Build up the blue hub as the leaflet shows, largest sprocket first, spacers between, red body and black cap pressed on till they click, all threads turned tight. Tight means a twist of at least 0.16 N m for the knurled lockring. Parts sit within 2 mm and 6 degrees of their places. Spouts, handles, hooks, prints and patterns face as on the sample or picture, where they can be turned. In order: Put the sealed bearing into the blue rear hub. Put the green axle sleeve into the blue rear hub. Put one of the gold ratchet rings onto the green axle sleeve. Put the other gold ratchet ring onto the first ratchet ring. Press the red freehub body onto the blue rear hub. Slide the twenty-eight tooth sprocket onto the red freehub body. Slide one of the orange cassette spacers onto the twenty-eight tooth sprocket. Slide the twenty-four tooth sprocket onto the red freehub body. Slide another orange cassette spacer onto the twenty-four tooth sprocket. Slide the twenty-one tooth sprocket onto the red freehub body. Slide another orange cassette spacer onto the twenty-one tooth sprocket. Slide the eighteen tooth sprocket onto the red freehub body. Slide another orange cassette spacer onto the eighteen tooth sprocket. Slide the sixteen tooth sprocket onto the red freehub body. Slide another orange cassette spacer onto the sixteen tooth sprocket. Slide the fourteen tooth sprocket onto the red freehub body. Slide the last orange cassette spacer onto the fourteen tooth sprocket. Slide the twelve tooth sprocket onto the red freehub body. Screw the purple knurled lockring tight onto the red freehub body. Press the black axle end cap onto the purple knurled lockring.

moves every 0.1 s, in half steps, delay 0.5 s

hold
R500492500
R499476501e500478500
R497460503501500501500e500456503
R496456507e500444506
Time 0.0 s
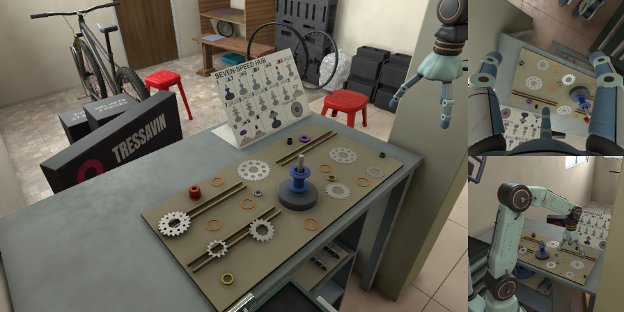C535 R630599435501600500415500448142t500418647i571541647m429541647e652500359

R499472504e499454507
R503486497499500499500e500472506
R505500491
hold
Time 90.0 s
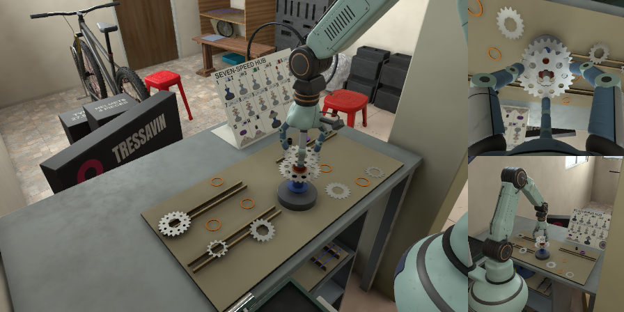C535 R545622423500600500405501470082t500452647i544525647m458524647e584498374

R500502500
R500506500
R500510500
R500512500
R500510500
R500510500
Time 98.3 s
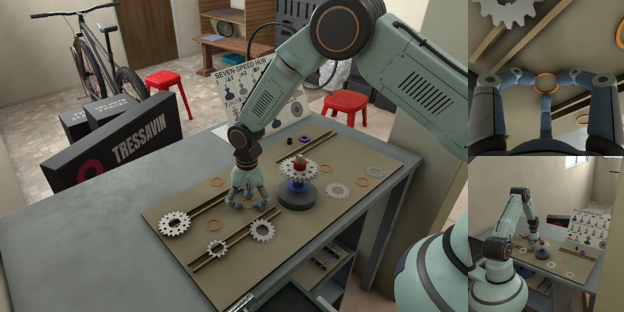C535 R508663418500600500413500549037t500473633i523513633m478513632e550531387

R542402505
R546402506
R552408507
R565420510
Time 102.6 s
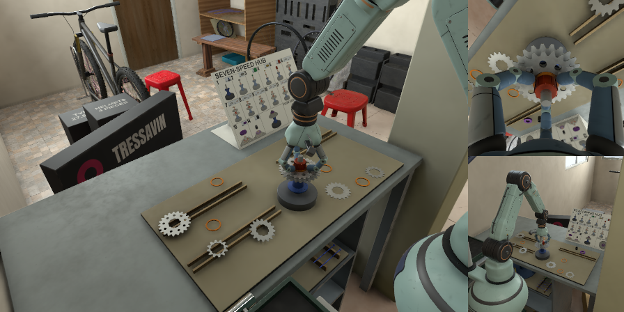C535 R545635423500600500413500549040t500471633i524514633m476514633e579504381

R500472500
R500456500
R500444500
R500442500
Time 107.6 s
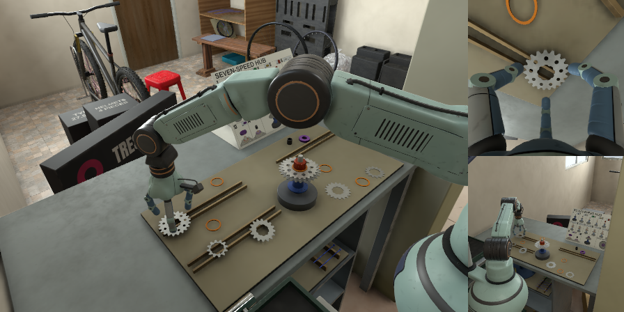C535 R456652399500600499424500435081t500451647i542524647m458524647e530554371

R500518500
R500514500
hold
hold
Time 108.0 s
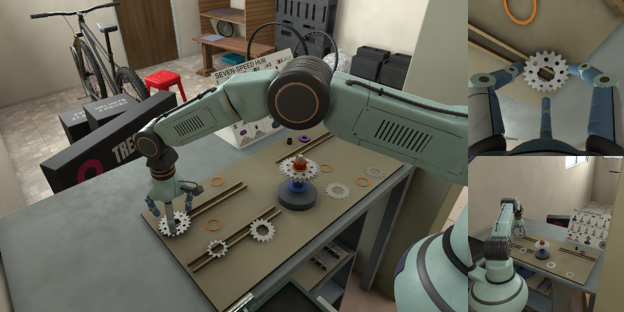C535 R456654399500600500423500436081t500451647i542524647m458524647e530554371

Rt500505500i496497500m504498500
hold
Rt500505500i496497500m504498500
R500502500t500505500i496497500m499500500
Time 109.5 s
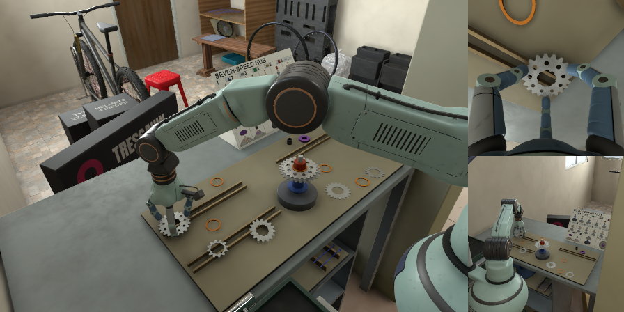C535 R456657399500600500423500436074t500459647i539524647m459524647e529557371

R500494500
R502484500
R509464504
R523448507500498500500
R552442515500494500500
R583446522498492500500
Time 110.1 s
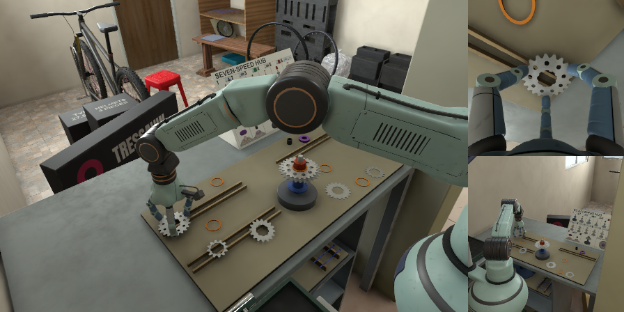C535 R456657399500600500423500436071t500460647i539524647m461522646e529557371

R596448527498492500500
R598450528500490498500
R597450525500490498500
R597450525498492498500
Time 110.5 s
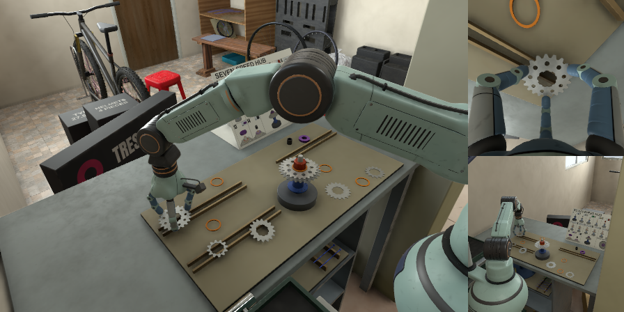C535 R457652400500600500423500436071t500460647i539524647m461522646e531549371

R596450527498492498500
R598450528500490498500
R598450528500490498500
R598452528498490498500
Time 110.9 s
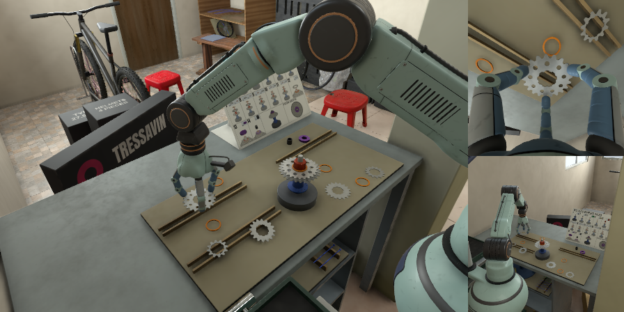C535 R477639405499600500428499431071t500460647i539524647m461522646e544529374

R596452527498492498500
R596452529500492498500
R598456530500492498500
R600462528500490498500
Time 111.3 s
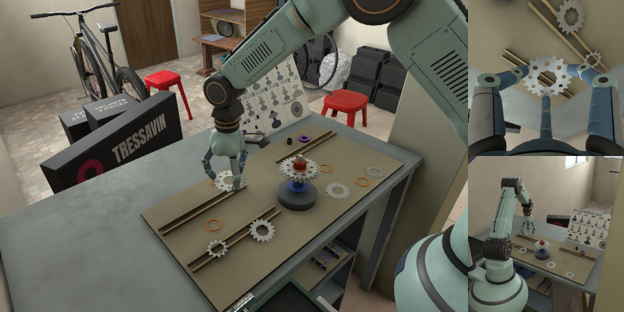C535 R499628411499600500433499426071t500460647i539524647m461522646e558513374

R596480527498490498500
R589500525498490498500
R561530520
R532550511
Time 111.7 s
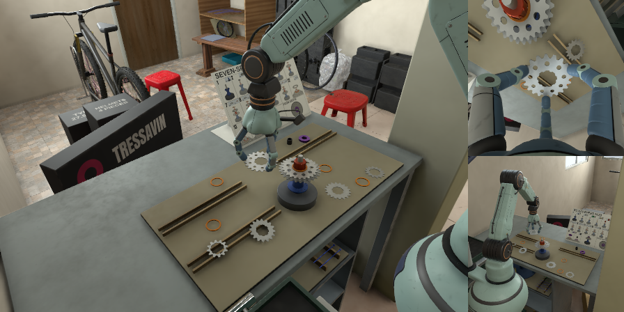C535 R520617417500600499438499422071t500460647i539524647m461522646e574502372

R512550503500498498500
R502536500
R500518500
hold
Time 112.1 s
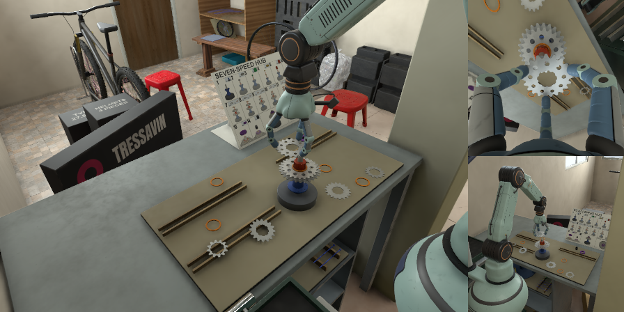C535 R541613422500600499444499417071t500460647i539524647m461522646e585497371

hold
hold
R500502498
R500506498
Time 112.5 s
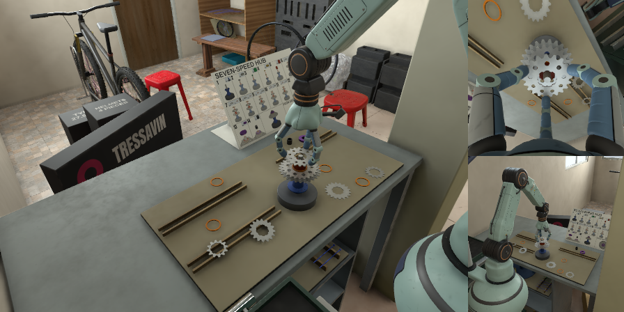C535 R545623424501600499445499416071t500460647i539524647m461522646e583499375

R500510500
R500510500
R500510500
R500510500
R500512500
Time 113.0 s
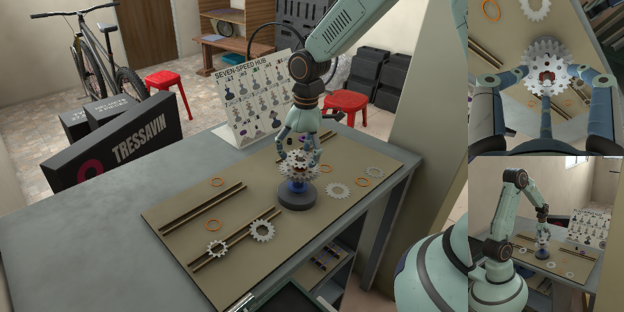C535 R545624423501600499445499416071t500460647i539524647m461522646e583500376

R500512500
R500510500
R500510500
R500510500
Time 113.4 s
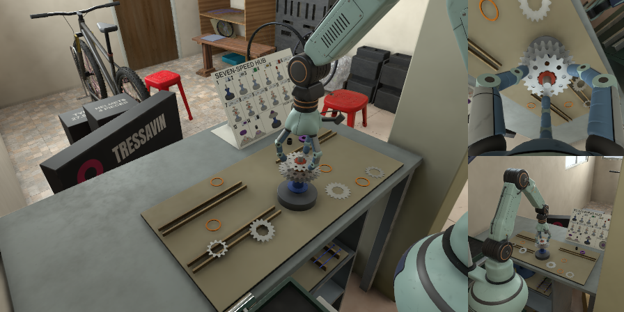C535 R545626423501600499445499416071t500460647i539524647m461522646e582500377

R500510500
hold
hold
hold
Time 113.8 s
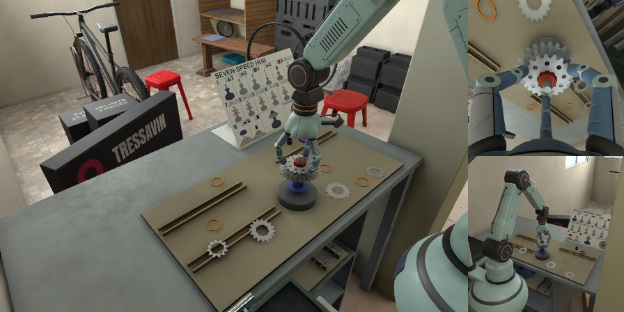C535 R545628423501600499445499416071t500460647i539524647m461522646e581501378

R500500500t500521494i473483491m526485492
Rt500510497i484489496m515491497
Rt500497500i497497500m502499500
Rt500492500i502500500m498501500
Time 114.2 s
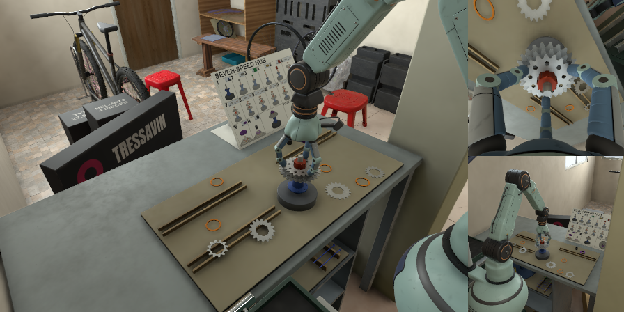C535 R545630423501600499445499416071t500460647i539524647m461522646e580502379

Rt500492500i503501500m497502500
Rm497502500
Rt500499500i501501500
Rm500501500
R500494500
R500484500
R500468500
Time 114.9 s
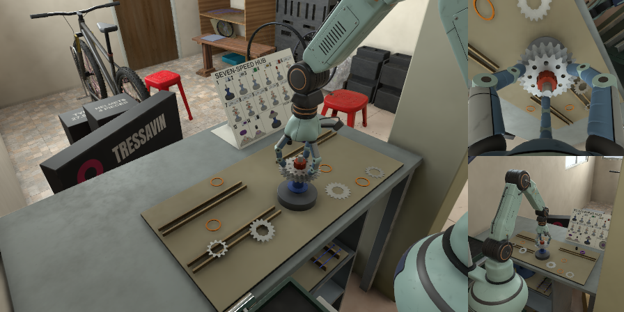C535 R545630423501600499445499416075t500455647i539523647m461522646e580502379

R500450500
R500448500
R500460500
R500478500
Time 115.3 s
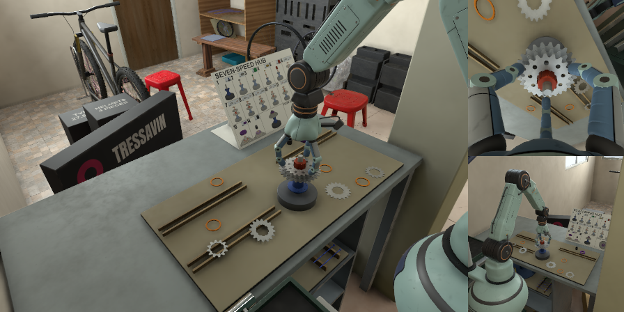C535 R545629423501600499445499416080t500452646i541524647m459524646e581502379

hold
hold
hold
Rt500498501i502500501m498500501
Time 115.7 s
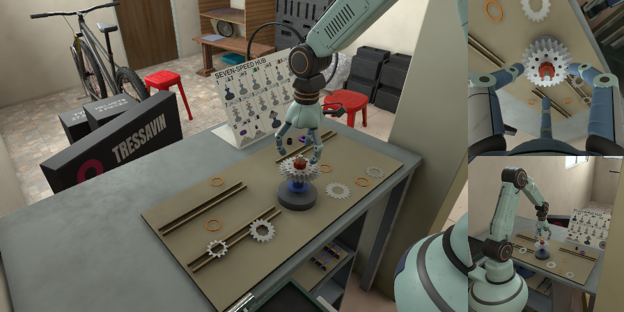C535 R545620423501600499445499416080t500452646i541524647m459524646e584498374

Rt500490502i509505502m491505502
Rt500480502i519511502m481511502
Rt500475501i524514500m476514500
Rt500478499i520512498m480512498
Rt500486497
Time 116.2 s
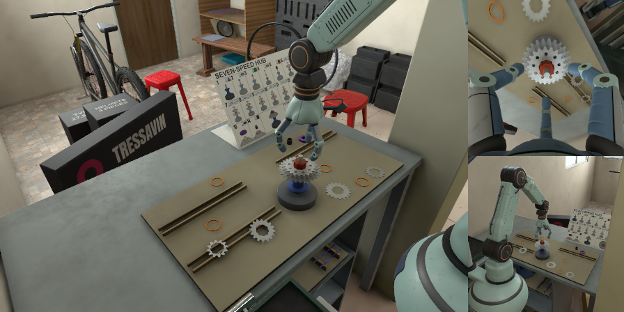C535 R545618423501600499445499416080t500452647i541524647m459524646e585497373

Rt500492498
Rt500497499
hold
R500498500t500513500i490494499m510494500
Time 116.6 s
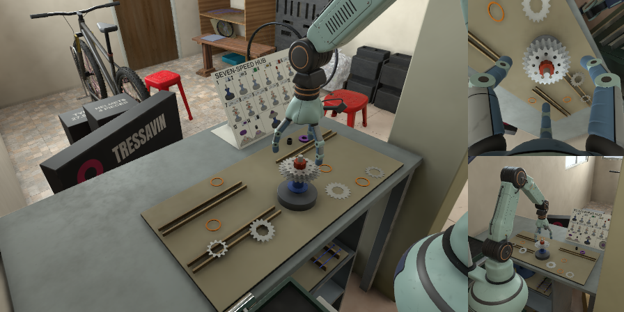C535 R545618423501600499445499416130t500428649i563537649m437537649e585498373

R502494500
R503492503t500511499i492495499m509495499
R505492505500504500500t500507499i492495499m508495499
R506492510500508500500t500506500i490494500m509494500
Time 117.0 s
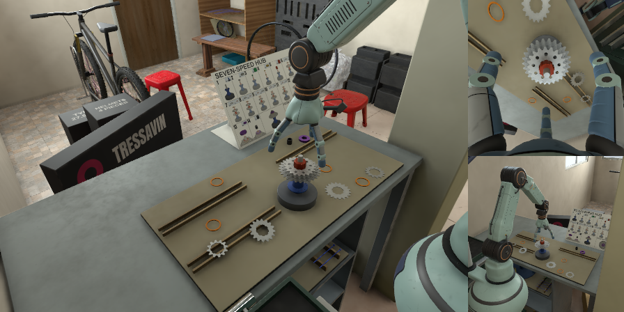C535 R545618423501600499445499416142t500417647i570541647m430541647e585498373

R512492513500512500500t500505500i490494500m510494500
R519494518500516500500t500506500i490494500m510494500
R525494528500518500500t500507500i490494500m510494500
R528496531500520500500t500508500i490494500m510494500
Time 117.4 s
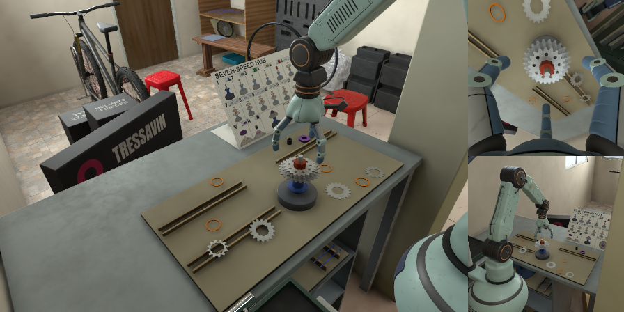C535 R546616424501600499445499417121t500432647i560535647m441535647e586497372

R528500531500520500500t500508500i490494496m510494496
R525502528502520500500t500509500i490494492m510494492
R523502526502520500500t500508500i488493487m512493487
R524504524500520500500t500511496i496497494m504498494
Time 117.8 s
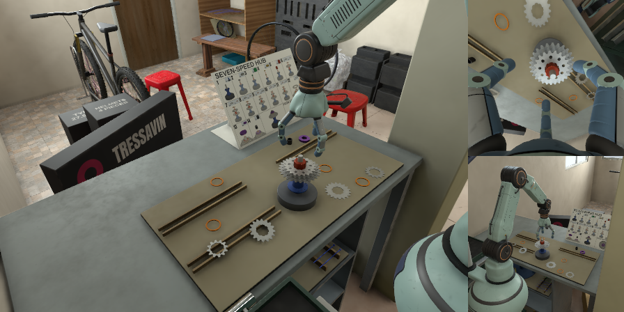C535 R549615427500600499437499423097t500439647i547527647m453527647e587497373

R522508523500520498500t500512492i496498494m504498494
R520510523500520498500t500512489
R520514523500520500500t500509493i499500499m501499499
R523522526502518500500t500506499i494497497m506497497
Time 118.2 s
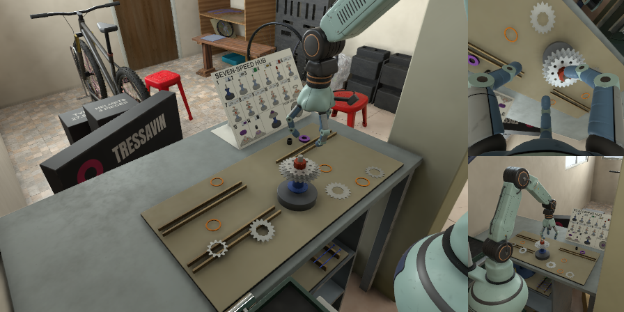C535 R555615434500600499426499433069t500450647i533519641m466519641e589497375

R527532528502518500500t500497503i500500499m500500499
R526538530500516500500t500499499
R525544528500514500500t500501495
R522548523502514500500
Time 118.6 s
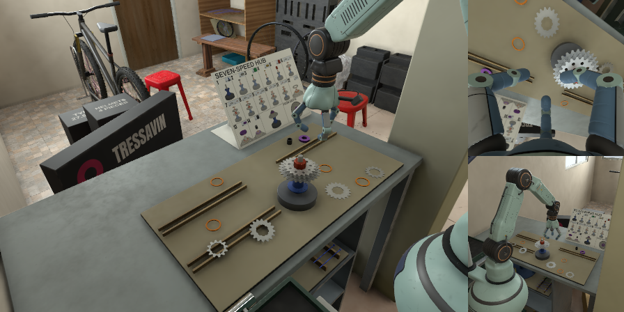C535 R559616439500600499416500445050t500465637i528516633m472516633e590499379

R520550521502514500500
R518550520500514498500
R518552520500514498500
R518552520502514500500
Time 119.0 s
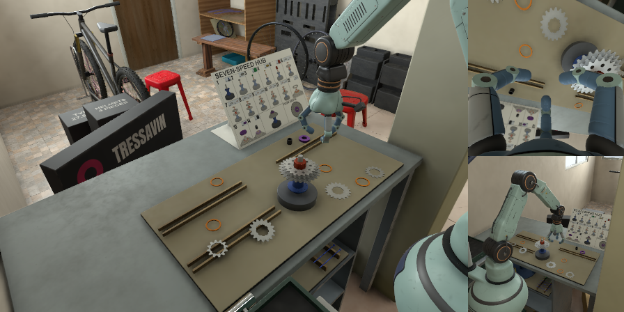C535 R565624445500600499410499456048t500466637i527516632m473516632e590502385

R520552521502516500500
R518550520500516500500
R517550518500514500500
R515548516502512500500
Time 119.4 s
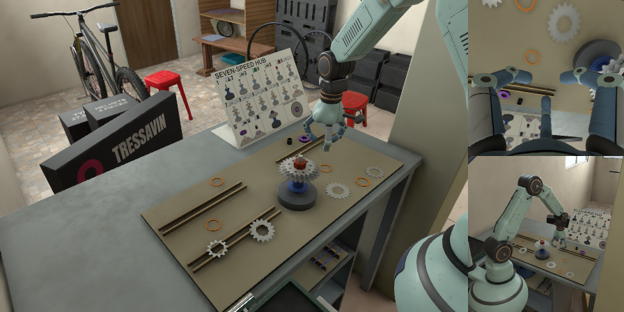C535 R569635449500600499406500466048t500468633i527516632m472516632e589508393

R512546511502508500500
R507538508500506500500
R503530505
R502524502
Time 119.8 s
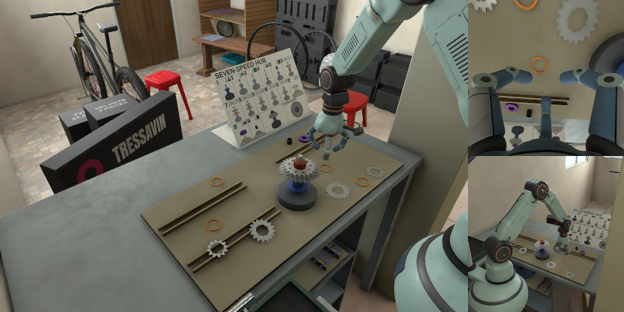C535 R573646454500600499403500477048t500468633i527516632m472516632e589515401

R500516500
R500506500
hold
hold
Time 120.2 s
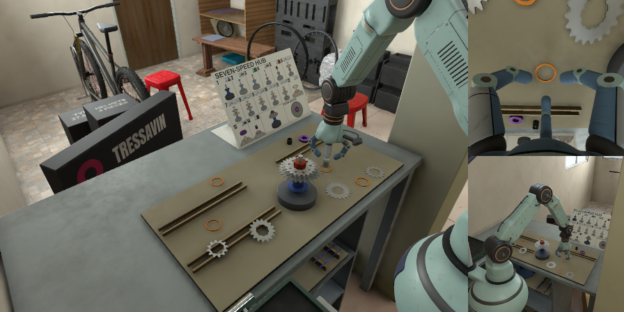C535 R576655456500600500401500483048t500468633i527516632m472516632e589521407

R500508500
R500516498
R500520500
R500518500
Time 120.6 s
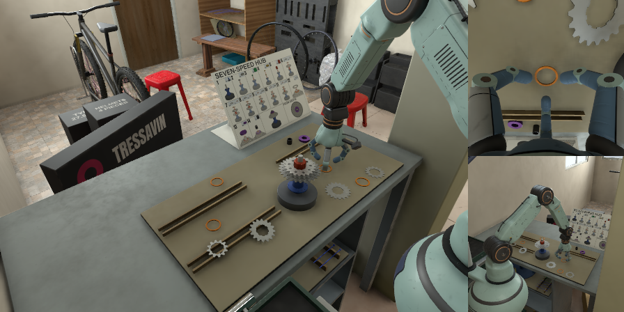C535 R576658456500600500401500483048t500468633i527516632m472516632e589524409

R500516500
R500514500
R500508500
hold
hold
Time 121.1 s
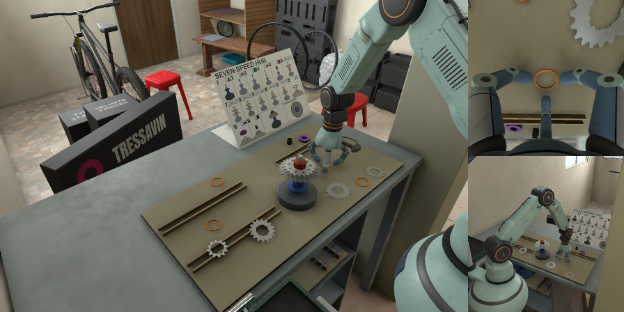C535 R576661456500600500401500483048t500468633i527516632m472516632e588526410

Rt500504500i496497500m504497500
hold
Rm504498500
Rt500506500i496498500m504498500
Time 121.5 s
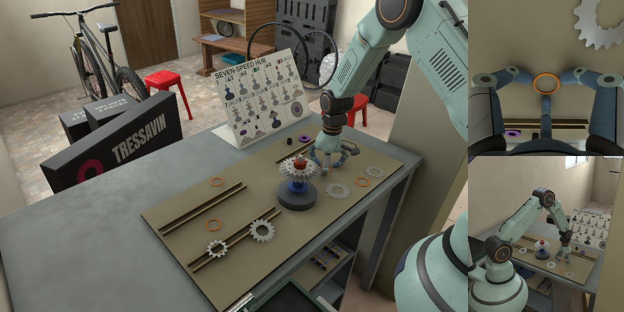C535 R576664456500600500401500483048t500468632i527516632m472516632e588528411

Ri496498500m504498500
Rt500499500i499500500m501500500
Rt500502498i496498497m504497497
Rt500503498i495497497m505497497
Ri496498498
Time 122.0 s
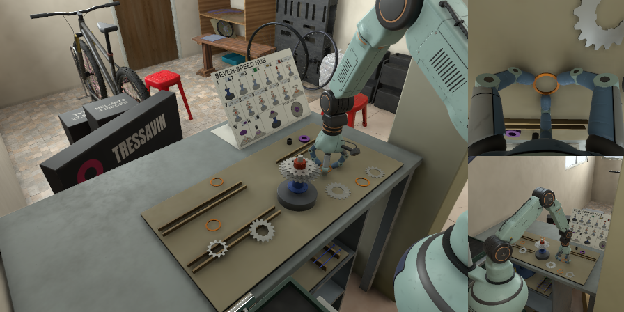C535 R576664456500600500401500483040t500472632i524514632m476514632e588528411

hold
Ri495497498
hold
hold
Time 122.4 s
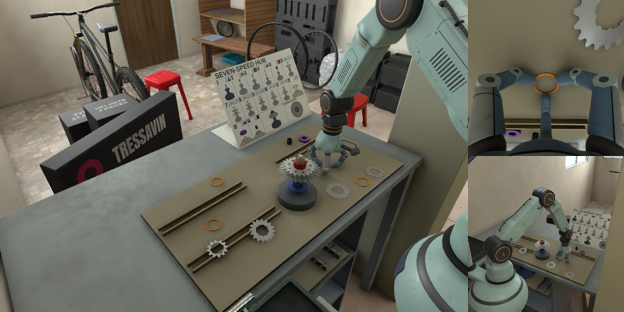C535 R576664456500600500401500483037t500473632i523513632m477513632e588528411

R500496500
R500486500
R498468498
R495452495t500505498i494497497m506497497
R487432487
R479418475t500506497i492496496m508496496
R472412467
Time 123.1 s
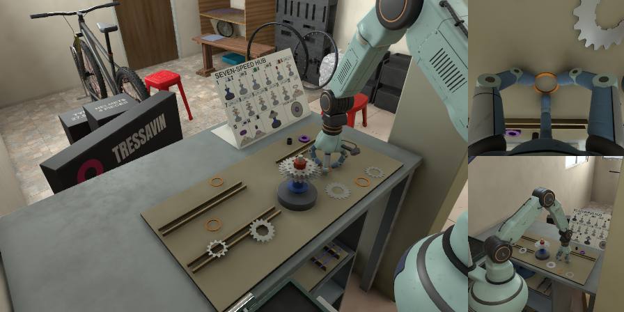C535 R576663456500600500401500483037t500473632i523513632m477513632e588527411

R469410465i491495495m509495495
R468410466t500507496i490495495m510494495
R467412464t500508496i489494494
R460418457
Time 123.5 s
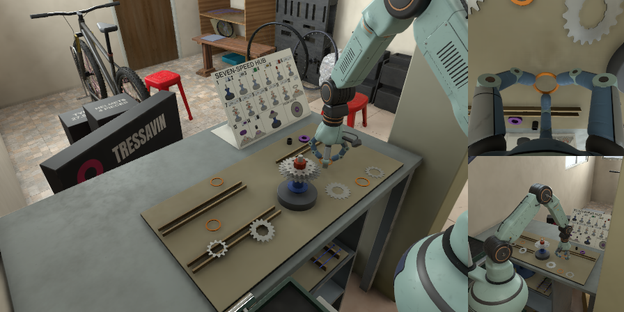C535 R574653455500600500401500483037t500474632i523513632m477513632e589520405

R454430449
R445450441
R439472433
R439494431
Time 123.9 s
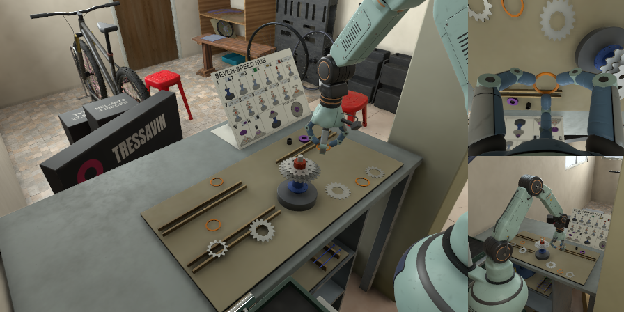C535 R568634448500600500401500483037t500474632i523513632m477513632e589507392

R444510439
R462532459
R478548477
R492544492
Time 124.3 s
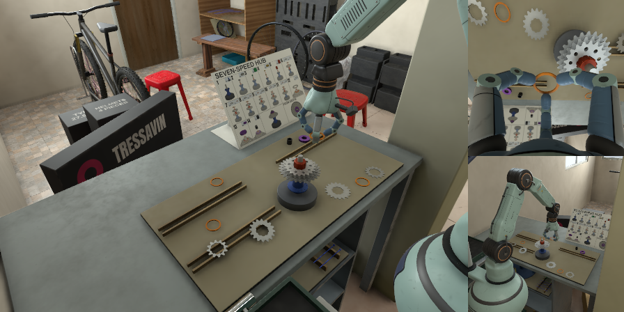C535 R560619438500600501401500483037t500474632i523513632m477513632e589499378

R498530500
R502516500
hold
hold
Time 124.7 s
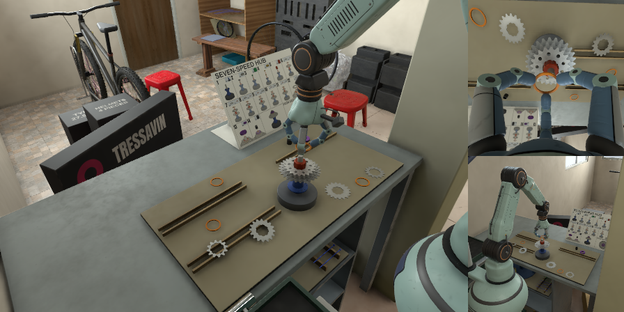C535 R547620424501600500401501483037t500474632i523513632m477513632e585498374

hold
R500502500
R498504500
R498508500
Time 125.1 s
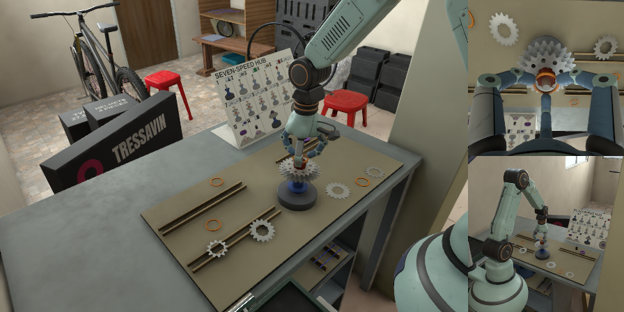C535 R545627423500600500401500483037t500474632i523513632m477513632e582501377

R498510502
R500510500
R500510500
R500510500
R500510500
